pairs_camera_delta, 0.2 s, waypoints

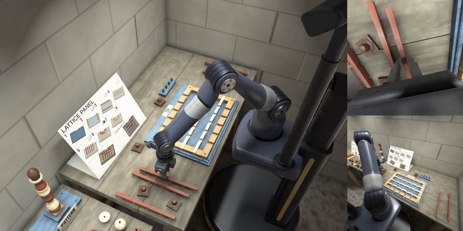R -36 253 1363, 1 67 74, 36 -69 63, 28. Base. Camera 1227, -1 -68 -73

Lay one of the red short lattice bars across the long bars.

position x=-3 y=+8 z=+5 rotation rx=+0.0 ry=+1.0 rz=+1.8 | base forward=+0 left=+0 turn_left=+0.0
